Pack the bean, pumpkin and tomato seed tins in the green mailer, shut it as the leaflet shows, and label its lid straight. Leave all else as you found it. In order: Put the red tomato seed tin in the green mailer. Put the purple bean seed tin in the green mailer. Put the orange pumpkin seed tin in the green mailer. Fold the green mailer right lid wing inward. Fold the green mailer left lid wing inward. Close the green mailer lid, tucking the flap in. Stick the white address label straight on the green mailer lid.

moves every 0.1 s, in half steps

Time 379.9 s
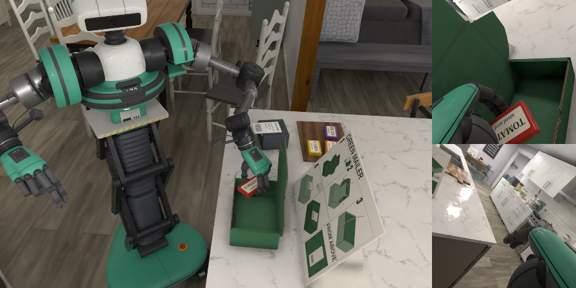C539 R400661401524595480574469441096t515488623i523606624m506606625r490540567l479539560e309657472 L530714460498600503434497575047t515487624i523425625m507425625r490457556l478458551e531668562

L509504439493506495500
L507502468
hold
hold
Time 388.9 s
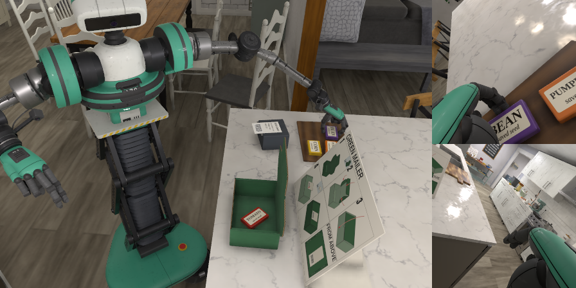C539 R400661401524595480574469441096t515488623i523606624m506606625r490540567l479539560e309657472 L626737571500600500401500517053t515487624i524421625m506418625r490460566l479461559e530650597

Lt500496500i500505500m500505500
Lt500501500i500501500m500505500
Lm500505500
Li500499500m500505500
Lm500505500
Lt500498500i500501500m500501500
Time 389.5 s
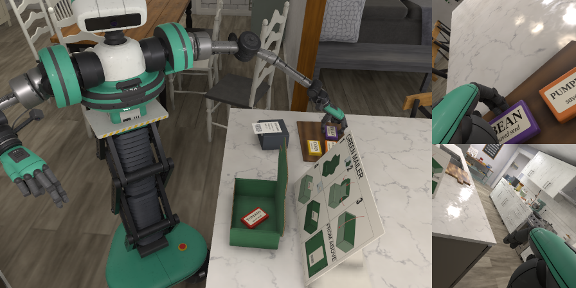C539 R400661401524595480574469441096t515488623i523606624m506606625r490540567l479539560e309657472 L626737571500600500401500517051t515488624i524422626m507423625r490460566l479461559e530650597

Lt500491499i500505499m500503499r500500499l500500499
Lt501484499i499508499m500506499r500500497l500500497
Lt501481498i499508499m499508498l501500497
Lr500500497
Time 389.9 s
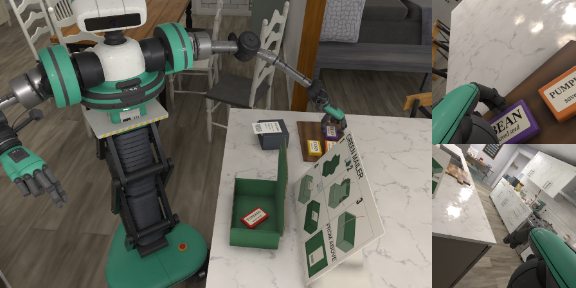C539 R400661401524595480574469441096t515488623i523606624m506606625r490540567l479539560e309657472 L625737571500600500401500517048t515486624i524423625m506423625r490460563l479461557e530650597

Lt501481497i499509499m500509498r500500497l501499498
Li499510499l501500498
Lm500509498r500500497l500500498
L500502500r500500497l500500498
L500484500
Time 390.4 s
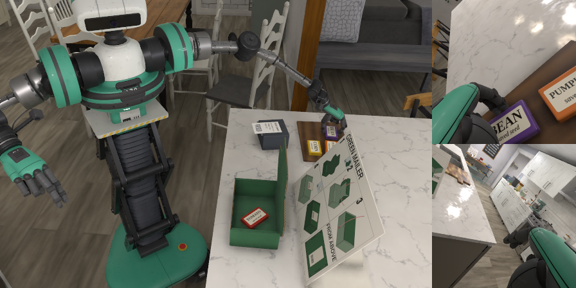C539 R400661401524595480574469441096t515488623i523606624m506606625r490540567l479539560e309657472 L625737571500600500401500517047t515486624i523424625m506424625r490460559l479460554e530650597

L499464497r500499497l500499498
L493450489500502500500
L481450476501506504500
L463456449501514509500r499499499l500499499
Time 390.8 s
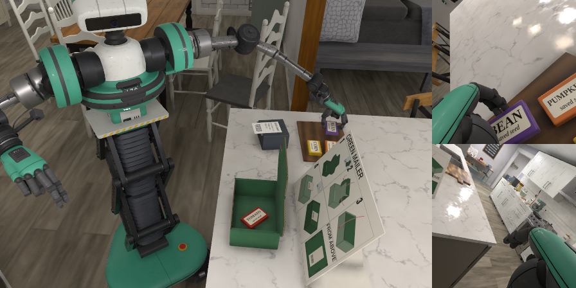C539 R400661401524595480574469441096t515488623i523606624m506606625r490540567l479539560e309657472 L623728568498600501402498520047t515486624i523424626m506424625r490459557l479459552e529644600

L446462426502520511500
L430466410504526514500
L419462406505528515500r500498499
L409460411505528515500
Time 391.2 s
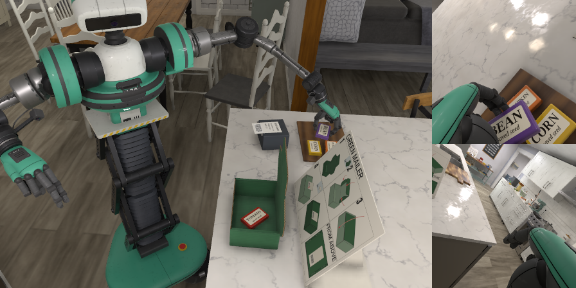C539 R400661401524595480574469441096t515488623i523606624m506606625r490540567l479539560e309657472 L608720549490599505408488537047t515486624i523424626m506424625r490458556l478458551e528638603

L399460420505528515500e490480518
L389464429505528515500
L383466435506528513500
L378470444505528510500
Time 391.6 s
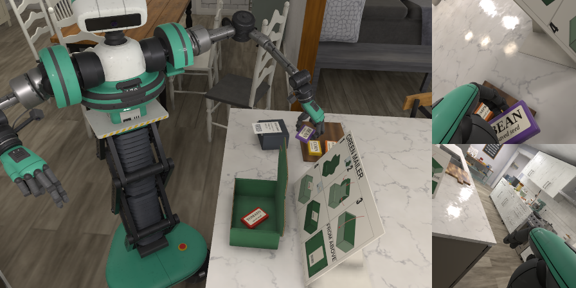C539 R400661401524595480574469441096t515488623i523606624m506606625r490540567l479539560e309657472 L585713535483598512418479553047t515486624i523424626m506424625r490457556l478458551e525633607

L376472450503526510500
L374476454504524508500
L372478453502522505500
L372484447501520503500
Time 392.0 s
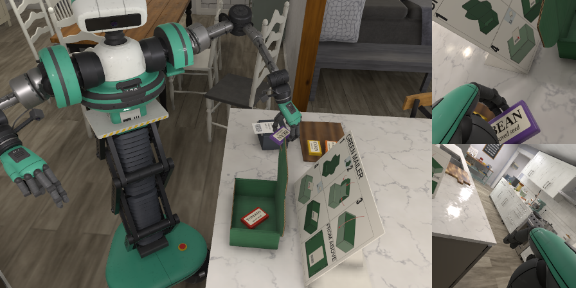C539 R400661401524595480574469441096t515488623i523606624m506606625r490540567l479539560e309657472 L559708526483597517429476566047t515486624i523424626m506424625r490457556l478458551e523628610

L378488438498518499500
L387496424496516499500
L402500410492514497500
L423506394491510495500
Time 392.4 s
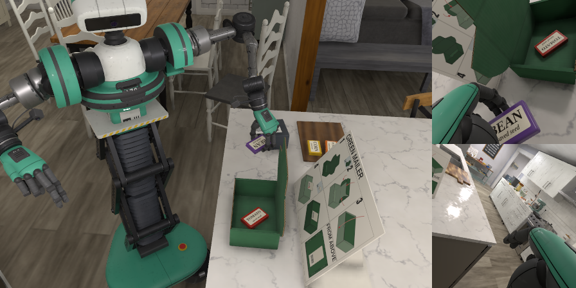C539 R400661401524595480574469441096t515488623i523606624m506606625r490540567l479539560e309657472 L537708509487598515436480574047t515486624i523424626m506424625r490457556l478458551e526634605

L442510382490508492500
L458512373490506492500e532612397
L472514369490502492500
L488516366488500492500
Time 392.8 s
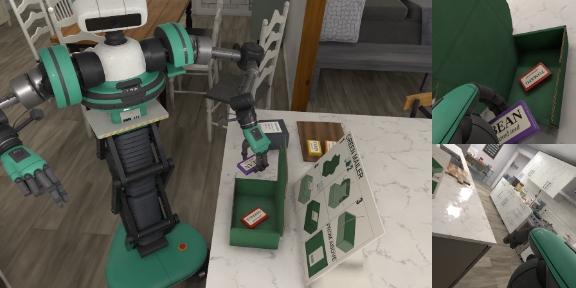C539 R400661401524595480574469441096t515488623i523606624m506606625r490540567l479539560e309657472 L529710483492599509437488577047t515486624i523424626m506424625r490457556l478458551e533656585

L499518370488500492500
L507516377488500492500
L509516389491500490500
L508514412492500493500
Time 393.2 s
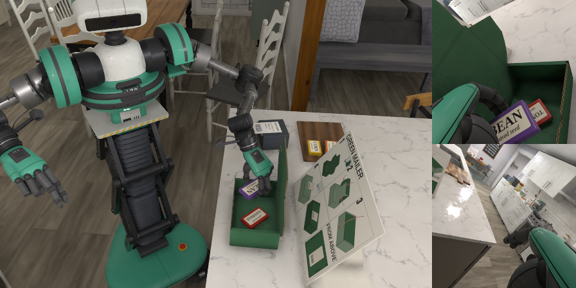C539 R400661401524595480574469441096t515488623i523606624m506606625r490540567l479539560e309657472 L530714458498600503437497577047t515486624i523424626m506424625r490457556l478458551e530669563

L506510436494500494500
L505504468
L503502491
hold
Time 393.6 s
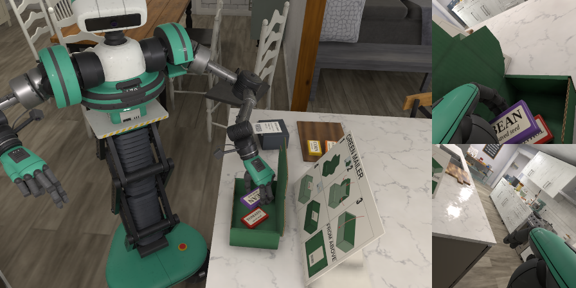C539 R400661401524595480574469441096t515488623i523606624m506606625r490540567l479539560e309657472 L531715451500600501437499577047t515486624i523424626m506424625r490457556l478458551e528672555

hold
hold
hold
hold
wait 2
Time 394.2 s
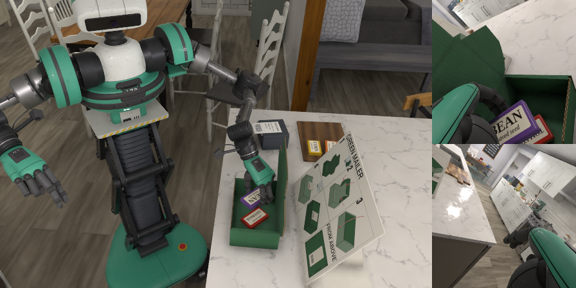C539 R400661401524595480574469441096t515488623i523606624m506606625r490540567l479539560e309657472 L531715451500600500437500577047t515486624i523424626m506424625r490457556l478458551e528672555

L501524503
L501548503e496508505
L501564503
L502564501
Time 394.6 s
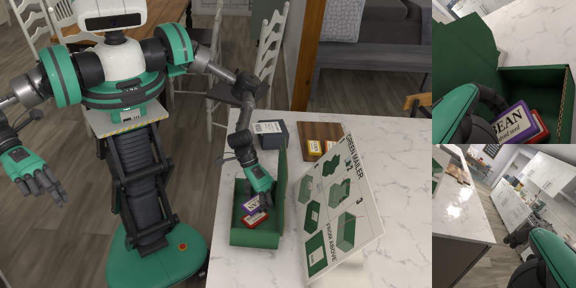C539 R400661401524595480574469441096t515488623i523606624m506606625r490540567l479539560e309657472 L531725452500600500437500577047t515486624i523424626m506424625r490457556l478458551e528673556

L500560500
L500550500
L500536500
L497526501t501486498i500507499m500506499
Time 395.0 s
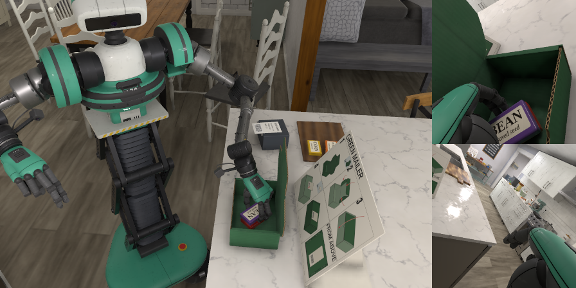C539 R400661401524595480574469441096t515488623i523606624m506606625r490540567l479539560e309657472 L531735452500600500437500577047t515486624i523424626m506424625r490457556l478458551e525677556

L500512500t500495500i500502500m500502500
Lt500501500i500499500m500499500
Lt500501500i500498500
Lt500501500i500498500m500498500
Lt500502500i500498500m500497500
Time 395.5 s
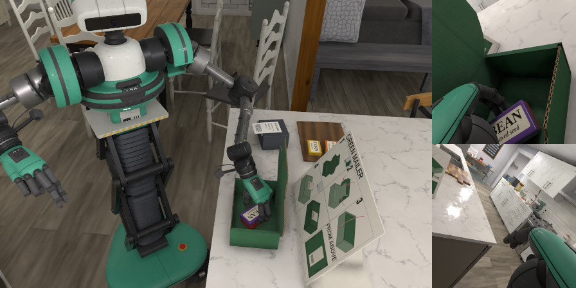C539 R400661401524595480574469441096t515488623i523606624m506606625r490540567l479539560e309657472 L531735452500600500437500577051t515488624i524422626m506423625r490457556l478458551e525677556

Lt500505500i500493500m500492501r500501501l500501501
Lt500506500i500493500m500490501r500501502l500502504
Lt500502500m500494500r500502506l500501503
Lm500499500r500501504l501501505
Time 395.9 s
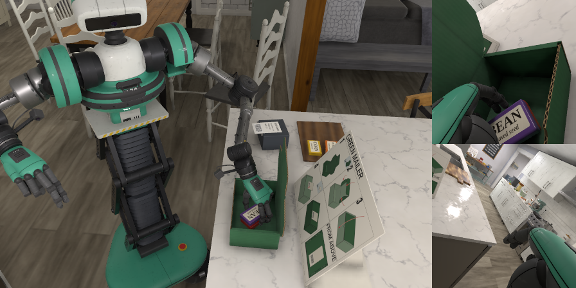C539 R400661401524595480574469441096t515488623i523606624m506606625r490540567l479539560e309657472 L531736452500600500437500577064t515493624i524415626m506414625r490459560l478460554e525678556

Lr500501507l501501504
Ll501501504
Lr500501503l500500502
Lr500500501l500500501
Lr500500501l500500501
L500496500
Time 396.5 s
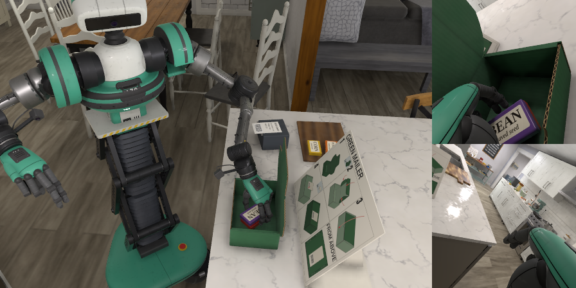C539 R400661401524595480574469441096t515488623i523606624m506606625r490540567l479539560e309657472 L531736452500600500437500577063t515492624i524415626m506415625r490460566l478461559e525678556

L500470500
L499442502
L499424502
L498422506501498503500t500502500i500498500m500498500e517470500
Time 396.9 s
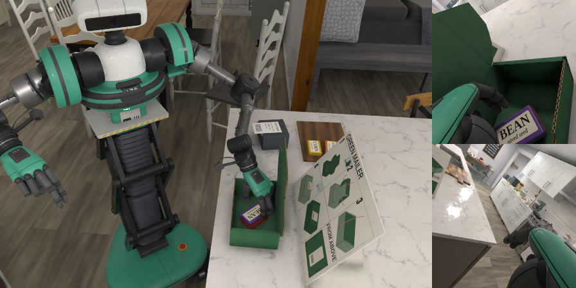C539 R400661401524595480574469441096t515488623i523606624m506606625r490540567l479539560e309657472 L531726452500600500437500577063t515492624i524414626m506415625r490460566l478461560e527675556

L491426525509494510500
L481434548517490517500
L472436575527486524500
L467438592532482530500
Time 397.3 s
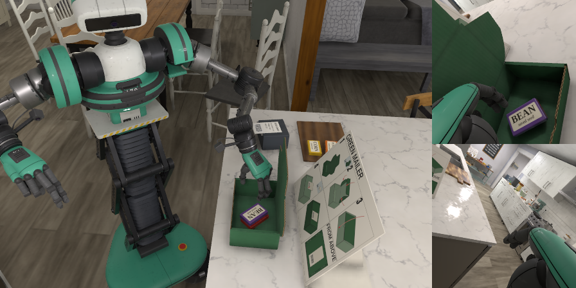C539 R400661401524595480574469441096t515488623i523606624m506606625r490540567l479539560e309657472 L528712461489599510432485572066t515494624i524413626m506413625r490460566l478461560e530669559

L476446610534478535500
L491458622534476537500
L511472627532476537500
L529486627528476535500
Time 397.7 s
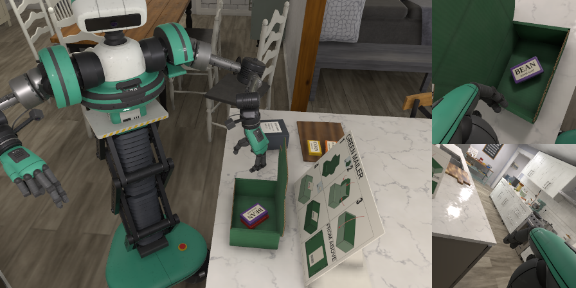C539 R400661401524595480574469441096t515488623i523606624m506606625r490540567l479539560e309657472 L524702486463589527429455554066t515494624i524413626m506413625r490460566l478461560e533663570

L549500625522476529500
L566512621517478523500
L580522609511480517500
L588530599505480510500
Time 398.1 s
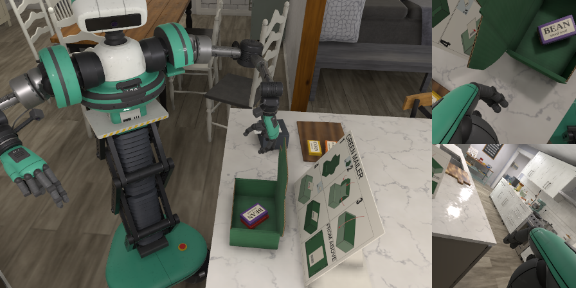C539 R400661401524595480574469441096t515488623i523606624m506606625r490540567l479539560e309657472 L536704510444578529431437536066t515494624i524413626m506413625r490460566l478461560e533652590

L598534588501482503500
L604536579499484496500
L609536570498484489500
L613536563495486483500
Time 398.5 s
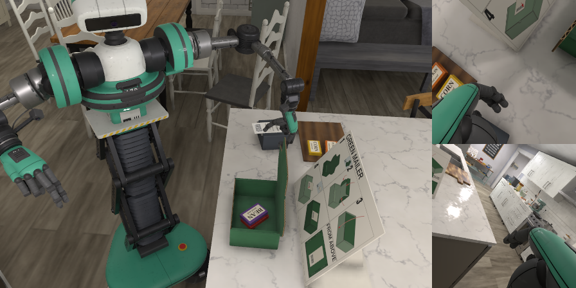C539 R400661401524595480574469441096t515488623i523606624m506606625r490540567l479539560e309657472 L557711527442579521426438528066t515494624i524413626m506413625r490460566l478461560e530642599

L615534558495488479500
L618530550492488474500
L621526543492488469500
L623522537490490463500
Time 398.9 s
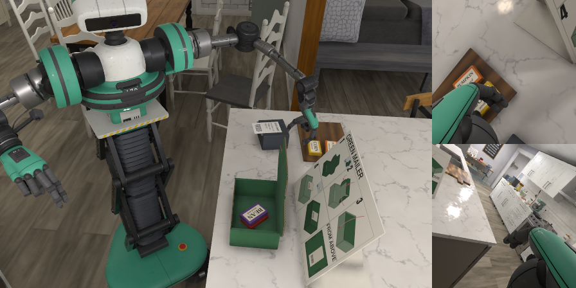C539 R400661401524595480574469441096t515488623i523606624m506606625r490540567l479539560e309657472 L582718537454588513415453524066t515494624i524413626m506413625r490460566l478461560e529642600

L623518531489490458500
L620512525491492454500
L607504516491494454500
L590500508491494459500
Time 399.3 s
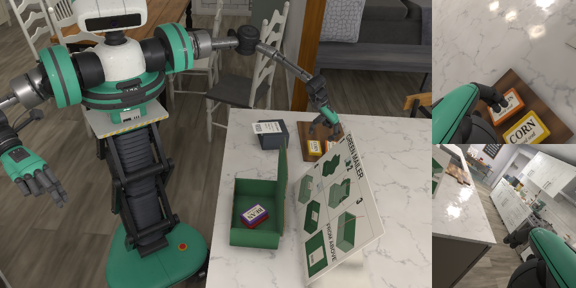C539 R400661401524595480574469441096t515488623i523606624m506606625r490540567l479539560e309657472 L607720543482598505404481521066t515494624i524413626m506413625r490460566l478461560e530645599

L569498503492496468500
L551498501494496475500
L528500499497498484500
hold
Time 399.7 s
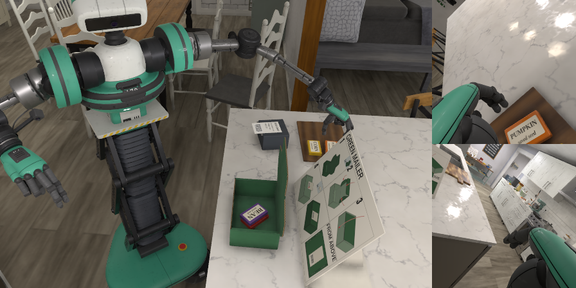C539 R400661401524595480574469441096t515488623i523606624m506606625r490540567l479539560e309657472 L619720544499600500402499519066t515494624i524413626m506413625r490460566l478461560e530647597

L501500498
hold
hold
hold
L498522499t500499500m500501500
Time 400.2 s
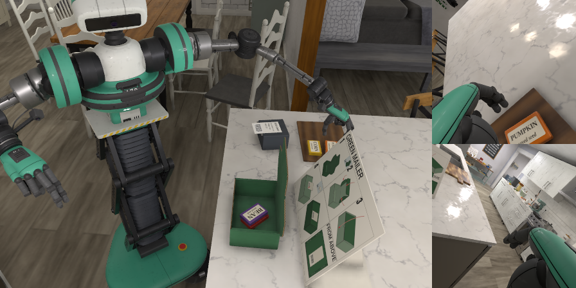C539 R400661401524595480574469441096t515488623i523606624m506606625r490540567l479539560e309657472 L619720543500600500402500519066t515494624i524413626m506413625r490460566l478461560e530647597

L496542501t501494500i500502500m500503500r500500499l500500499
L496550501t500498500i500501500m500502500r500501500l501500500
L498544499t500496500i500502500m500502500r500500499
L500538500t500501500m500499500r500500501
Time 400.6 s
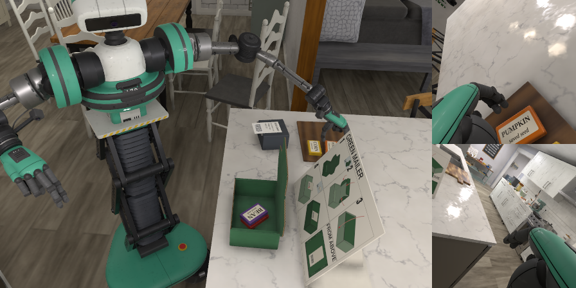C539 R400661401524595480574469441096t515488623i523606624m506606625r490540567l479539560e309657472 L619729543500600500402500519061t515490624i524414626m506415625r490460566l479461559e531651596

L500532500e505512487
L500530500t500502500m500499500
L499528497
L497520501
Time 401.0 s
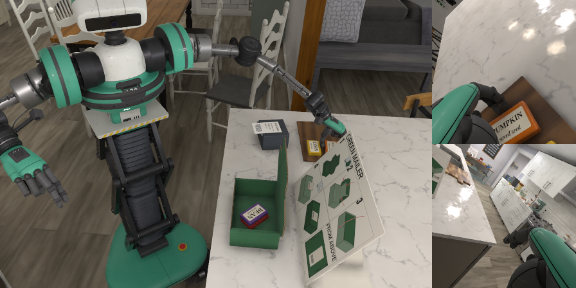C539 R400661401524595480574469441096t515488623i523606624m506606625r490540567l479539560e309657472 L619736543500600500402500519062t515491624i524415626m506414625r490460567l479461560e531654593

hold
hold
Lt500497500i500502500m500503500
Lt500495500i500504500m500505500
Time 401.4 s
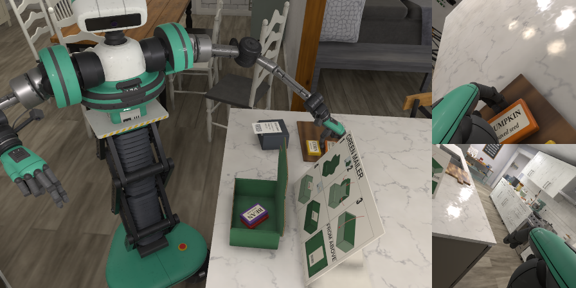C539 R400661401524595480574469441096t515488623i523606624m506606625r490540567l479539560e309657472 L619737543500600500402500519060t515490624i524416626m506416625r490460567l479461560e531655593

Li500504500m500505500
Lt500496500i500505500m500505500
Lt500496500i500505500m500505500
Lt500496500i500505500m500505500
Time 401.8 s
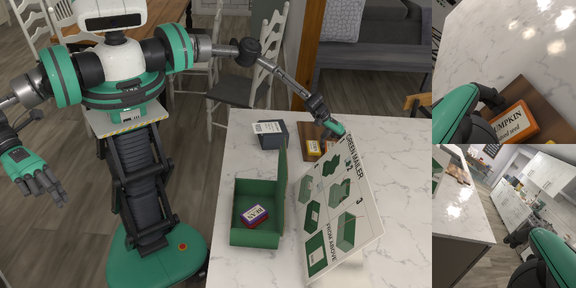C539 R400661401524595480574469441096t515488623i523606624m506606625r490540567l479539560e309657472 L619737543500600500402500519050t515486625i524421626m506421626r490460567l479461560e531655593

L500500500t500501500i500502500m500500499
Lt500494499i500502499m500503499r500500499l500500499
Lt501487498i499505499m500506498r500500497l500500498
Lt501481497i499508499m500508498l500500497
Lr500500497
Li499510499m500510498r500500497l501500497
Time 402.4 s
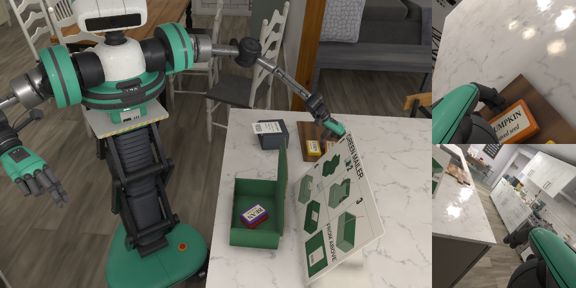C539 R400661401524595480574469441096t515488623i523606624m506606625r490540567l479539560e309657472 L619737543500600500402500519047t515484624i524422625m506422625r490460563l479461557e531655593

Lr500500497
Lr500500497l501499498
Lt501482497m499509498r500500497l500500498
L500496500
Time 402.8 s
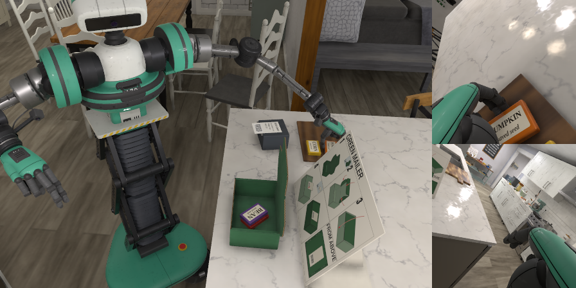C539 R400661401524595480574469441096t515488623i523606624m506606625r490540567l479539560e309657472 L619737543500600500402500519047t515485624i523423625m506423625r490460560l479460554e531655593

L500478500r500499497l500500498
L498458499
L494448494500502500500
L486446486500504500500r499499499l500499499
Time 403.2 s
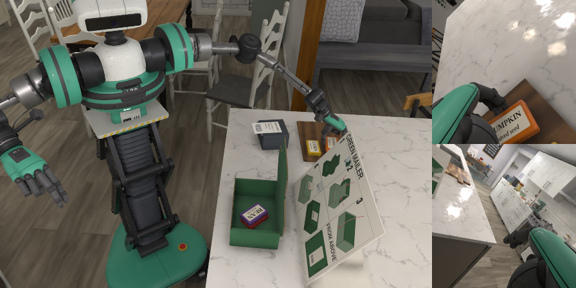C539 R400661401524595480574469441096t515488623i523606624m506606625r490540567l479539560e309657472 L618730543500600500402500519047t515485624i523423625m506423625r491459557l479460552e531651595

L469442468499510502500
L451438451499516502500
L438430436501520503500r500498499l500499499
L428422428501522503500
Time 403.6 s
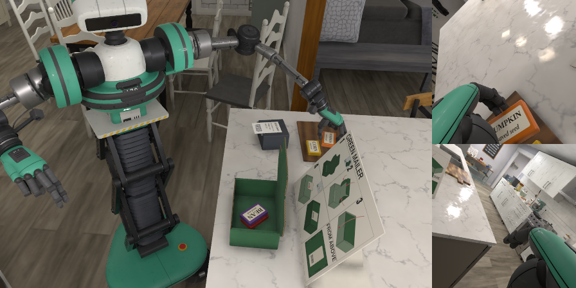C539 R400661401524595480574469441096t515488623i523606624m506606625r490540567l479539560e309657472 L609718534499600500404499529047t515485624i523423625m506423625r490458556l478459551e530643599

L423418424501522503500
L420420425501524503500
L416422430501526504500
L413424433501526504500
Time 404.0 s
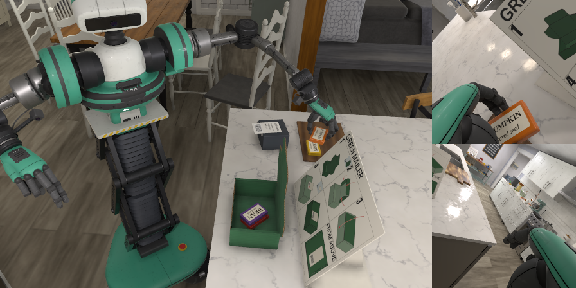C539 R400661401524595480574469441096t515488623i523606624m506606625r490540567l479539560e309657472 L593701519498600501410498544047t515485624i523423625m506423625r490457556l478459551e529638602

L408426436501526503500
L405430439501526503500
L397434444501528504500
L391440449501530504500
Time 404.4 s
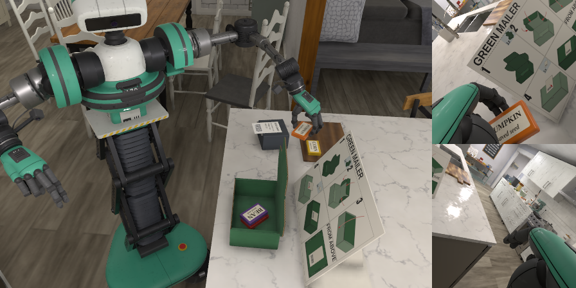C539 R400661401524595480574469441096t515488623i523606624m506606625r490540567l479539560e309657472 L573687506497600503420496560047t515485624i523423625m506423625r490457556l478459551e529638601

L385450453501530503500
L379464457501530503500
L377486459499528502500
L379508457499526502500
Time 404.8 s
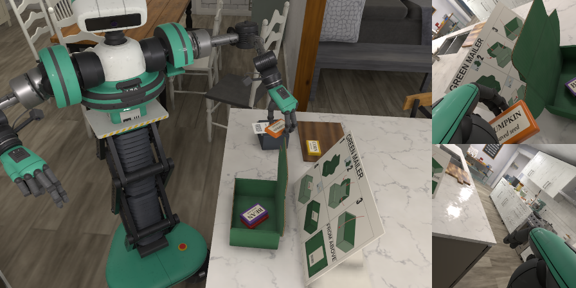C539 R400661401524595480574469441096t515488623i523606624m506606625r490540567l479539560e309657472 L549679497497600504434496575047t515485624i523423625m506423625r490457556l478459551e530640599

L393540448499520502500
L413564435498512499500
L441582420e513586420
L466586410498500499500
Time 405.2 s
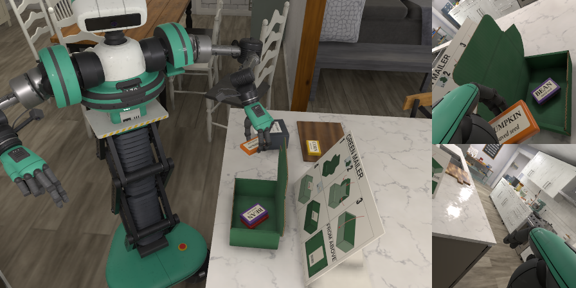C539 R400661401524595480574469441096t515488623i523606624m506606625r490540567l479539560e309657472 L531691484498600503442496581047t515485624i523423625m506423625r490457556l478459551e533654587

L488582400496496499500
L499578396496494499500
L508570399497492497500
L511560408497492497500
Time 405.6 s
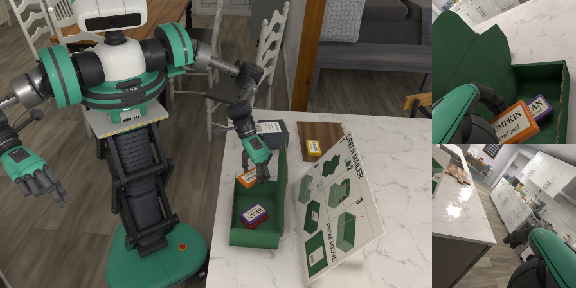C539 R400661401524595480574469441096t515488623i523606624m506606625r490540567l479539560e309657472 L529707464499600502439498579047t515485624i523423625m506423625r490457556l478459551e530670566

L511546427497494497500
L510534446496496499500
L508518471
L505506491498498499500
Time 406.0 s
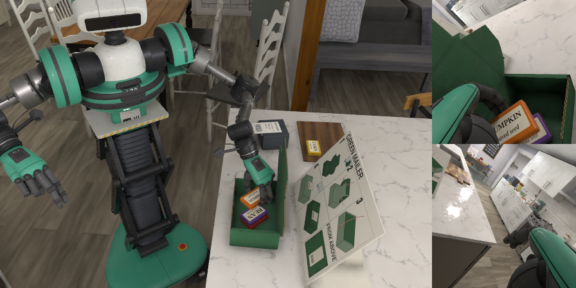C539 R400661401524595480574469441096t515488623i523606624m506606625r490540567l479539560e309657472 L531715452499600501437499577047t515485624i523423625m506423625r490457556l478459551e527675555

hold
L501498503
hold
Lt500482497i500509499m500508499
